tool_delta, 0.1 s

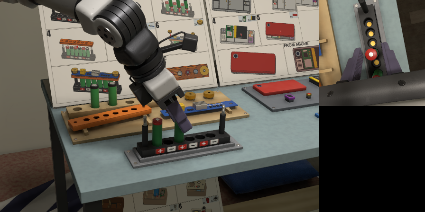R 44 369 757, 47 87 18, 35 1 -94, 34. Base. Camera 438, 1 41 91, 100 -1 0

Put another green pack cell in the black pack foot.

R514498477500500500503 B500500500
